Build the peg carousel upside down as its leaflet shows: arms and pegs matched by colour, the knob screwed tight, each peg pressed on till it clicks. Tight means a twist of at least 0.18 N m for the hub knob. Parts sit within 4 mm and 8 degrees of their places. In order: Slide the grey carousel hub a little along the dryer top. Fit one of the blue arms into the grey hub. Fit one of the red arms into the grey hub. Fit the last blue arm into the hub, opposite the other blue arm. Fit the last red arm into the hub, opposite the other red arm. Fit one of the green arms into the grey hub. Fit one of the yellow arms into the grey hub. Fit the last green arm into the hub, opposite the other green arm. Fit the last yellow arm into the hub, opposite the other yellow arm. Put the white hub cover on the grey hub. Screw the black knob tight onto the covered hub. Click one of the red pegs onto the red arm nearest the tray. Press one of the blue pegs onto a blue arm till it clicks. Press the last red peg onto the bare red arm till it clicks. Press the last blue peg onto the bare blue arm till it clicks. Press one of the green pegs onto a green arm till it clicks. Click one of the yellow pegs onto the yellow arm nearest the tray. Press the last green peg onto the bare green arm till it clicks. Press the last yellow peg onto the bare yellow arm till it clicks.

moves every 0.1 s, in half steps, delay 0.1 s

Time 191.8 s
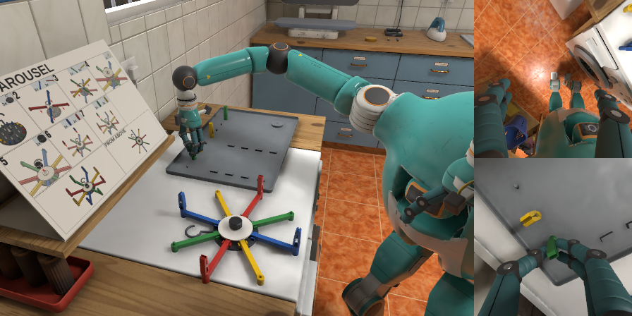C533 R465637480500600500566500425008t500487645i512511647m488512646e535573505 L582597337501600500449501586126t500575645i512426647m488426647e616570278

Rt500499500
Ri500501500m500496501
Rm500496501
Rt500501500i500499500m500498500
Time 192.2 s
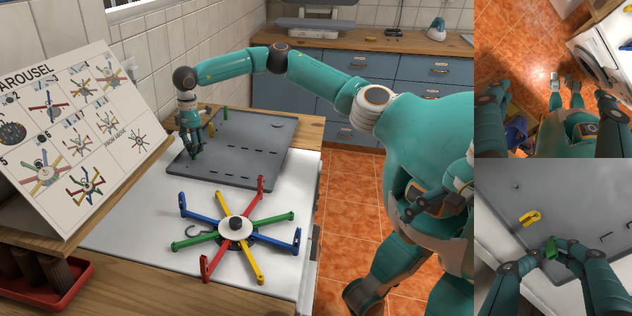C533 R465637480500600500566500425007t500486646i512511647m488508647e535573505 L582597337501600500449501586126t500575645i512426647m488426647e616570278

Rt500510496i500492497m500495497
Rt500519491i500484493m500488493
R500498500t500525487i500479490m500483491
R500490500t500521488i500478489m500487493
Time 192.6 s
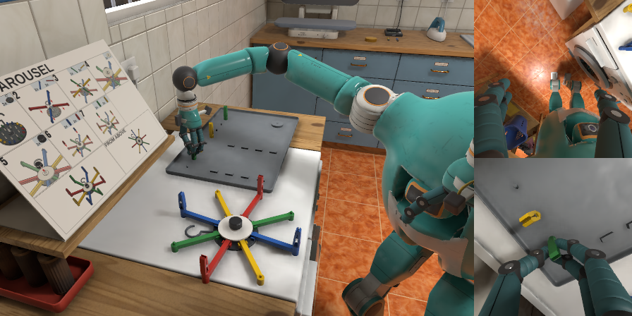C533 R465638480500600500566500425000t500491644i512511647m488500643e535573505 L582597337501600500449501586126t500575645i512426647m488426647e616570278

R499476502t500519490i500477489
R499448502i500476488
R498422499502502501500
R499402497500508500500
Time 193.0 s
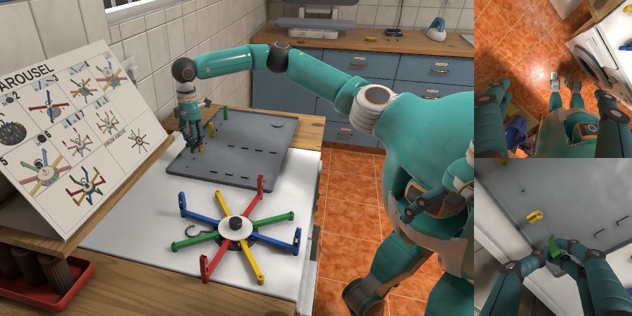C533 R465629480500600500566500425000t500492644i512511647m488498642e535572505 L582597337501600500449501586126t500575645i512426647m488426647e616570278

R500396486499516497500
R498420450499522497500
R497456411499524497500
R496486389500528496500
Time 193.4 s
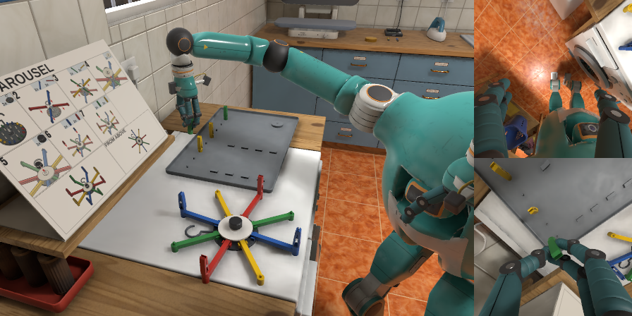C533 R465610472501600498556498417000t500492644i512511647m488498642e532570501 L582597337501600500449501586126t500575645i512426647m488426647e616570278

R496506385498530496500
R496514382497530498500e465502446
R497516383497532498500
R497514383497532498500
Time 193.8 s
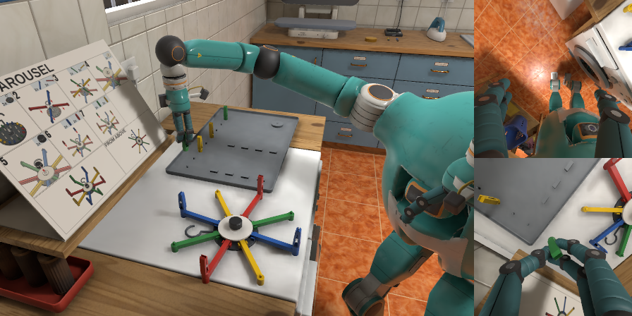C533 R464611446503600497536496407000t500492644i512511647m488498642e523571489 L582597337501600500449501586126t500575645i512426647m488426647e616570278

R496514385495532497500
R497514383495532497500
R497514383495532497500
R497514383497530498500
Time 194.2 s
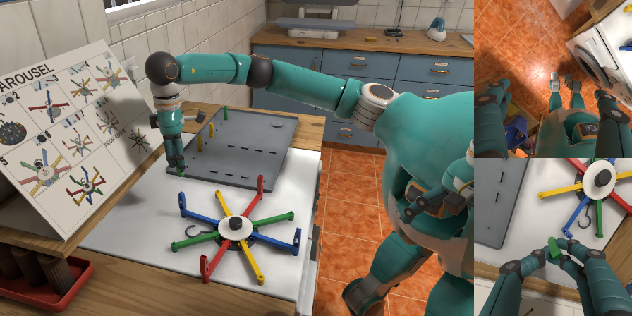C533 R463615420505600493512492401000t500492644i512511647m488498642e516573473 L582597337501600500449501586126t500575645i512426647m488426647e616570278

R496514385496530500500i500475487
R496516385496528500500
R498520390496524500500
R499532407497518501500
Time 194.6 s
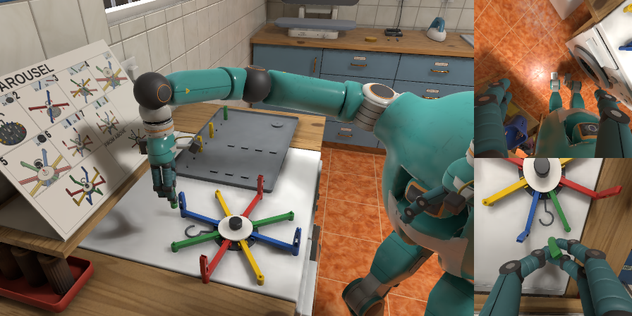C533 R462618394504599489490490401000t500492644i512511647m488498642e512575453 L582597337501600500449501586126t500575645i512426647m488426647e616570278

R500544432497514501500
R500550462
R500544486
R499526497
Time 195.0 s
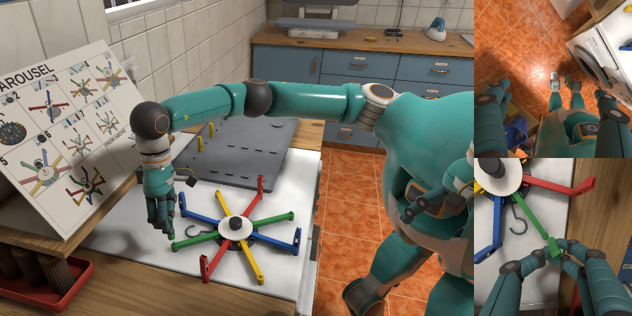C533 R462627382503599488481489402000t500492644i512511647m488498642e512579441 L582597337501600500449501586126t500575645i512426647m488426647e616570278

Rt500518491i500474487
R500500500500502500500
hold
R499500502500500500500
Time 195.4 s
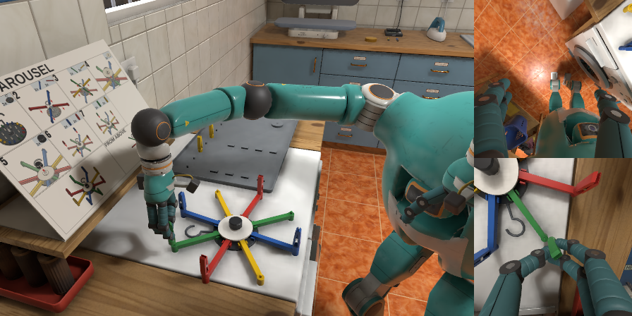C533 R462629381503599487480488403000t500492644i512511647m488498642e512581441 L582597337501600500449501586126t500575645i512426647m488426647e616570278

hold
hold
hold
R500508514
R500516526498502499500
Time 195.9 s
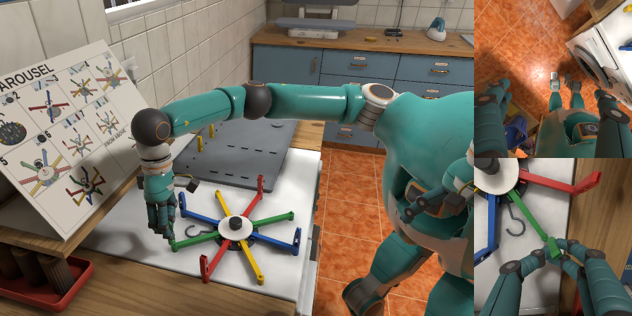C533 R462629381503599487481488403000t500492644i512511647m488498642e512581441 L582597337501600500449501586126t500575645i512426647m488426647e616570278

R500518519
R499514506
R500514500
R501514498
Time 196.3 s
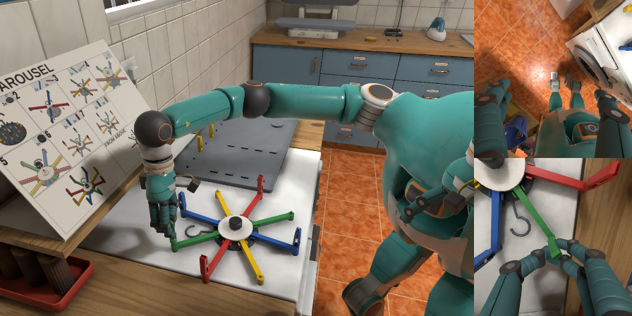C533 R462633385503599487480488403000t500492644i512511647m488498642e511582446 L582597337501600500449501586126t500575645i512426647m488426647e616570278

R500516500
R500522500
R500524500
R500524500t500517491i500474486
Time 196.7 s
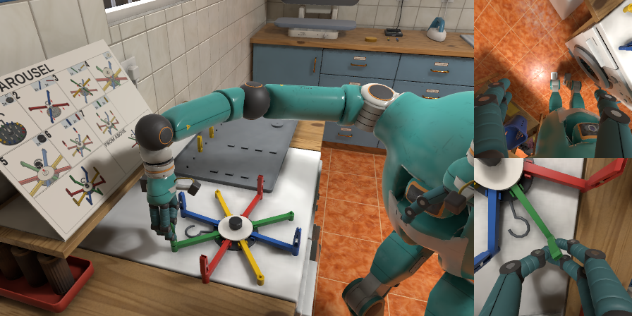C533 R462635385503599486480487403000t500492644i512511647m488498642e511583446 L582597337501600500449500586126t500575645i512426647m488426647e616570278

hold
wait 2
R500514500t500509496i500486494m500496497
R499510502t500501500i500500501m500499500
R497508501t500499500i500501500m500502500
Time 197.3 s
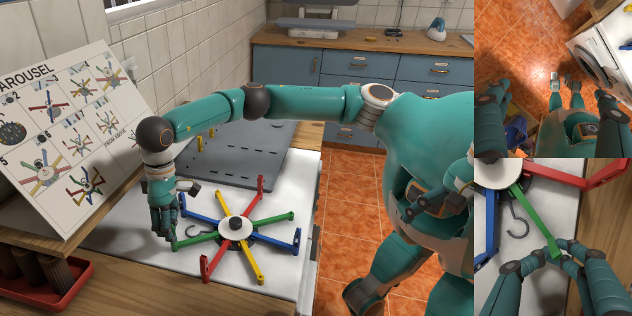C533 R462635385503599486480487403000t500492644i512511647m488498642e511584446 L582597337501600500449501586126t500575645i512426647m488426647e616570278

R498504499t500497500i500502500m500503500
R500494500t500497500i500503499m500504500
R500480500t500491500i500507499m500513501
R500464500t500489501i500508499m500515503
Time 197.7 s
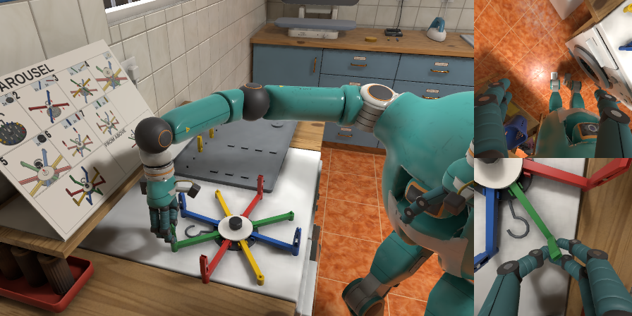C533 R462635385503599487480488403002t500489644i512514647m488501642e511583446 L582597337501600500449501586126t500575645i512426647m488426647e616570278

R500450500t500493501i500504500m500514503
R502428508m500510503
R502414523502496501500
R503432560502488501500
